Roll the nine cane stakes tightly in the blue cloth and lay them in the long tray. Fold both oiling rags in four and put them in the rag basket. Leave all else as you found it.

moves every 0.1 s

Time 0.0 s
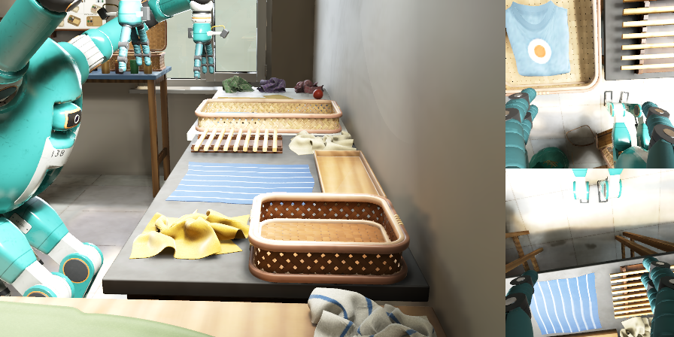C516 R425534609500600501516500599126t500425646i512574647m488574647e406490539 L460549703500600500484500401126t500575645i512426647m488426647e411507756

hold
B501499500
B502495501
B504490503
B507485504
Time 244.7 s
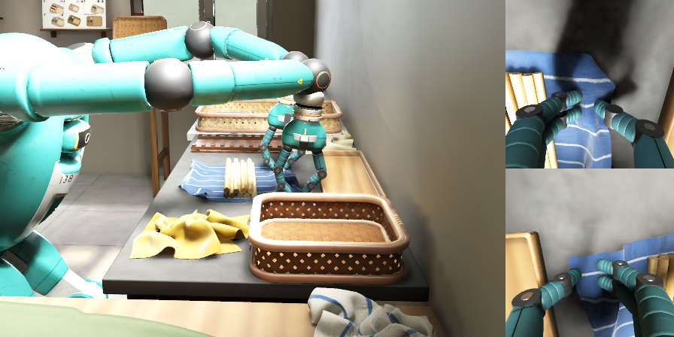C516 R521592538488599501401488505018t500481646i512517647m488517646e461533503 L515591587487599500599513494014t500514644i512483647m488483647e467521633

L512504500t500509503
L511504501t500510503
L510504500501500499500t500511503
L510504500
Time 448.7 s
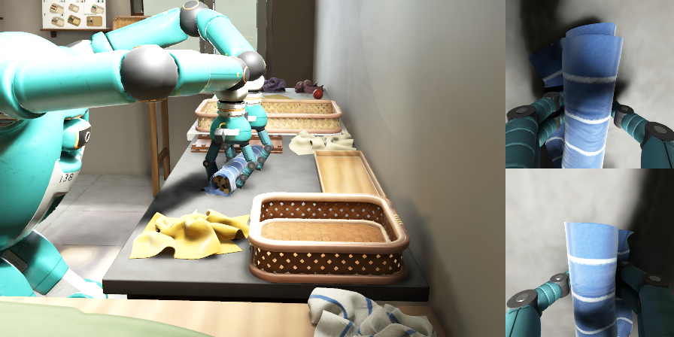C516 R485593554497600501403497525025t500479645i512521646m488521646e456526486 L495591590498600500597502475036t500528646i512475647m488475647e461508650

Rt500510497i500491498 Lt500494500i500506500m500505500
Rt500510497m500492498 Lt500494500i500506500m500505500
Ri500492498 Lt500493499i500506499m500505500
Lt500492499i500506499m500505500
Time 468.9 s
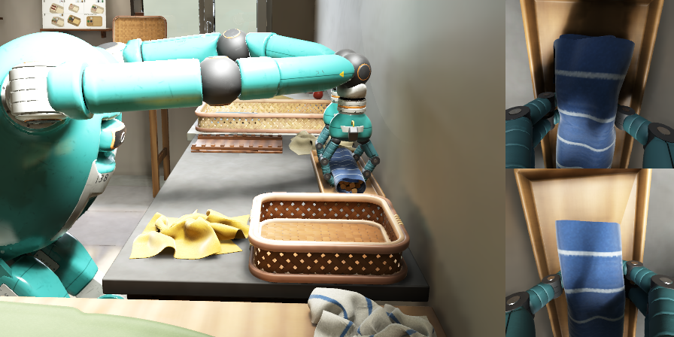C516 R550591551499600500400499504043t500471644i512531646m488531646e482533521 L552590589499600499600501495040t500527643i512471646m488468645e487525625

R501500500t500507499m500493499 Lt500503501i500499500m500501500
Rt500502500i500497500m500496500 L501500500501500500500t500507502i500496501m500498501
Rt500497501i500501501m500501501 Lt500505502i500498501m500500501
Rt500494502i500504501m500503501 L501500500500500501500
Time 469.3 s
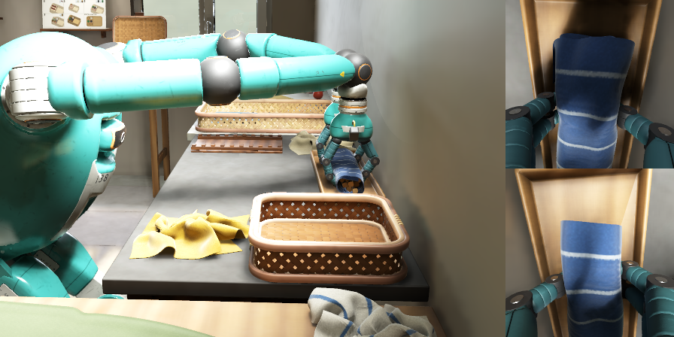C516 R550591551499600500400499505038t500473644i512528646m488528646e482533522 L552590589499600500600501495047t500532645i512468647m488468646e487526624

Rt500496502i500502501m500502501 Lt500499500i500502500m500502501
Rt500498501 Lt500496499i500503499m500502500
Rt500502500i500498500m500498500 Lt500491498i500507499m500506499
R501501500500500501500t500504499i500497499 Lt500486497i500510498m500510498
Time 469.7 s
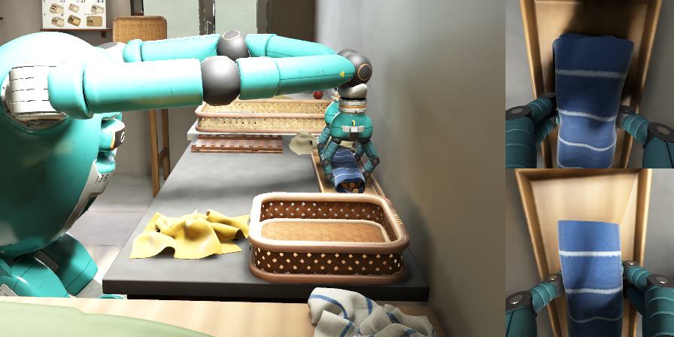C516 R550591551499600500400499505042t500470645i512529647m488529647e482533522 L552590589498600500600502495038t500527644i512472646m488471646e487526623

Rt500509498i500493499m500493499 Lt500487497i500510498m500510498
R500500500t500514497i500490498m500489498 Lt500489497i500509498m500509498
Rt500512497i500490498m500490498 Li500508499m500508499
Rt500510497i500491498m500491498 Lt500495500i500505500m500505500
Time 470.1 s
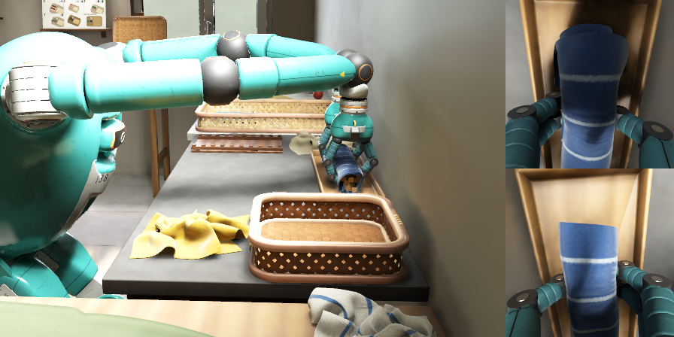C516 R550591551498600500400498505024t500480643i512522645m488521645e481533524 L552590589498600500600502495025t500520643i512478645m488477645e487526623

Rt500506499i500493499
Lt500492499i500507499m500507499
Rt500507498m500494499 Lt500491497i500509498m500508498
Rt500509497i500492498m500492498 Lt500490497i500509498m500508498
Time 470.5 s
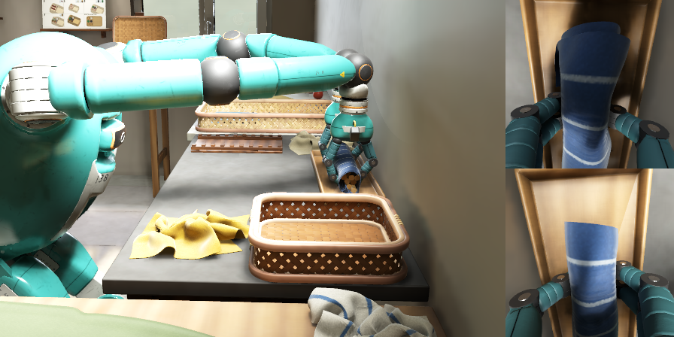C516 R550591551498600500400498505021t500481644i512519645m488519645e482533524 L552590589498600500600502495020t500518644i512480646m488480646e487526623

Rt500509497i500492498 L500501500i500509498m500508498
Rt500509497 Lt500491497
Rm500493498 Lt500490497
Rt500509497 Li500508498m500507498
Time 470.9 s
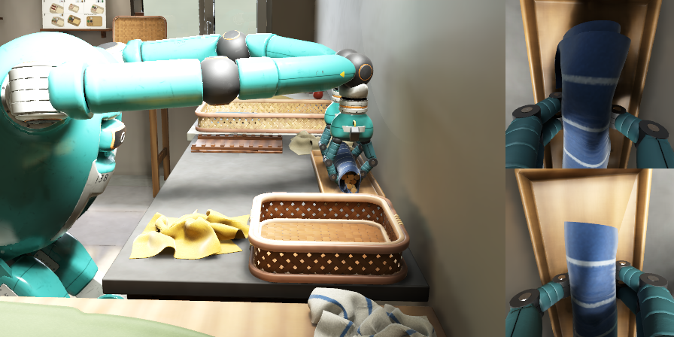C516 R550591551498600500400498505019t500482644i512518645m488518645e482533524 L552590589498600500600502495019t500517644i512482645m488482645e487526623

Lm500507498
Li500508498
Lm500508498
Lt500489496
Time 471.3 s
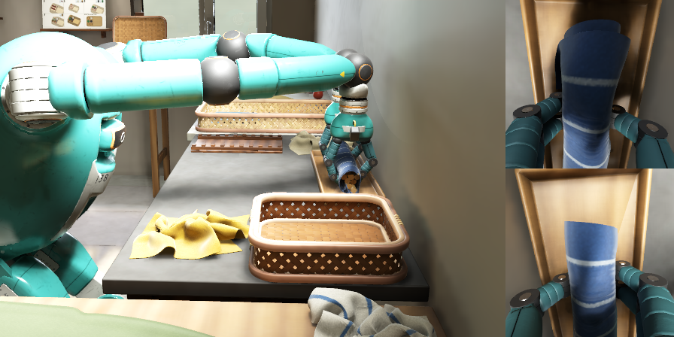C516 R550591551498600500400498505019t500482644i512518645m488518645e482533524 L552590589498600500600502495017t500517644i512482645m488483645e487526623

Li500508498
hold
hold
Li500508498
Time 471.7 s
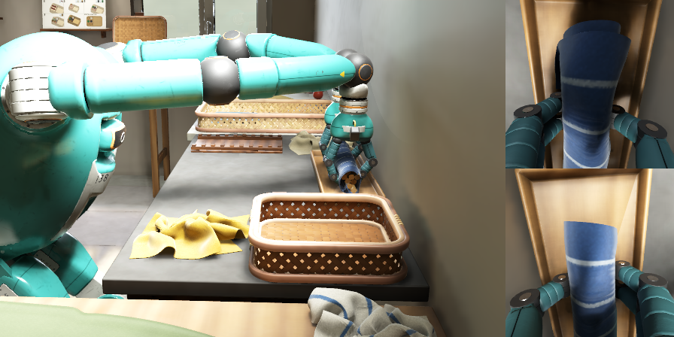C516 R550591551498600500400498505018t500482644i512518645m488518645e482533524 L552590589498600500600502495016t500516644i512483646m488483645e487526623

Lm500507498
Rt500510497m500493499
Li500508497
Ri500493499
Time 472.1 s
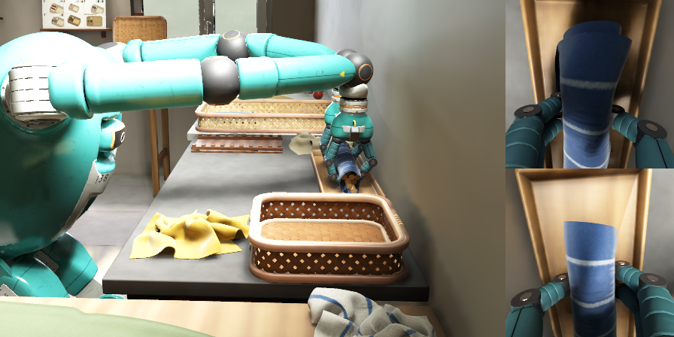C516 R550591551498600500400498505018t500482644i512518645m488518646e481533524 L552590589498600500600502495016t500516644i512483646m488483645e487526623

Ri500492498
Rm500492498 Lm500507498
Rt500511496 Li500508498
Ri500492498
R500500500500500499500 L501500500500500499500
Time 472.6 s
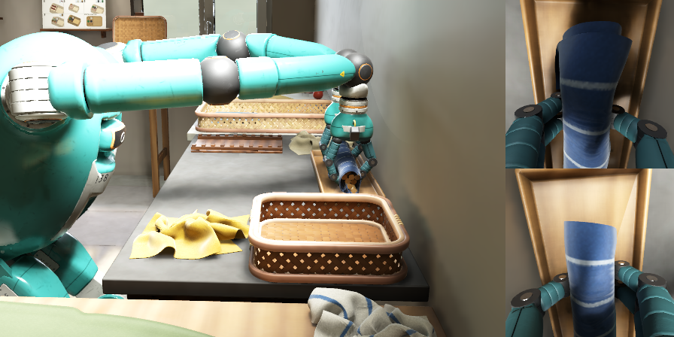C516 R550591551498600500400498505018t500482644i512517645m488517646e481533524 L552590589498600500600502495015t500516644i512483646m488483645e487526623

R500499500500500498500 L500499500
R500498500500500498500 L500497500500500498500t500490496
R500496500500500498500 L500496500500500497500
R500495500500500497500t500509497i500493498m500494498 L500495500500500497500m500507498
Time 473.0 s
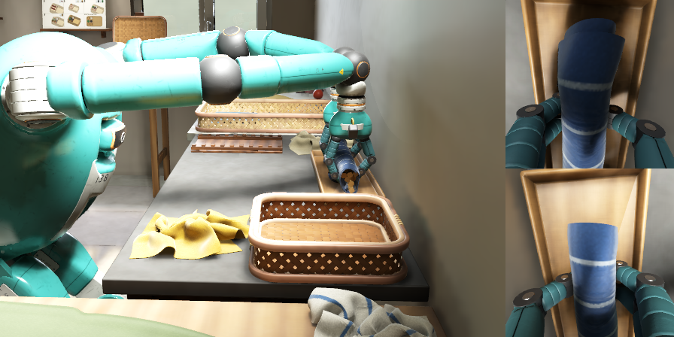C516 R550590551502600500400502504012t500486643i512515645m488515645e482532519 L552589589502600500600498495011t500513643i512485646m488484645e487524626

R500496500500500496500t500507498i500494498m500494498 L500496500500500497500i500507497m500507498
R500495500500500496500t500508497i500493498 L500495500500500496500
R501494500500500494500m500493498 L501493500500500494500t500492498i500507498
R501492500500500492500t500509497i500492498 L501491500499500492500
